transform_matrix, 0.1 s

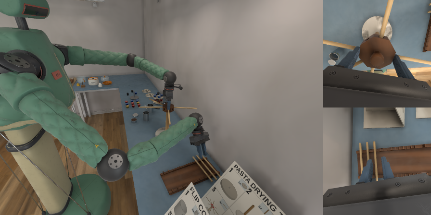R 929 -394 149, 13 -48 -87, -96 -29 2, 23. L 818 -16 294, 0 0 -100, -23 -97 0, 83. Base. Camera 533 -930 789, 22 85 -48, 97 -23 3
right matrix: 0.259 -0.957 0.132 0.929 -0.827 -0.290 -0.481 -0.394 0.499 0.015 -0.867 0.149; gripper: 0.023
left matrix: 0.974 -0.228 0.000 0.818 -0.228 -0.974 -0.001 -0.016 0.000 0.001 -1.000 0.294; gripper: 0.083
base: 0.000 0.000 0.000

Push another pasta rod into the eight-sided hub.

right matrix: 0.159 -0.982 0.101 0.946 -0.834 -0.188 -0.519 -0.399 0.528 -0.001 -0.849 0.107
left matrix: 0.939 -0.345 -0.002 0.819 -0.345 -0.939 0.000 -0.016 -0.002 0.001 -1.000 0.298; gripper: 0.073
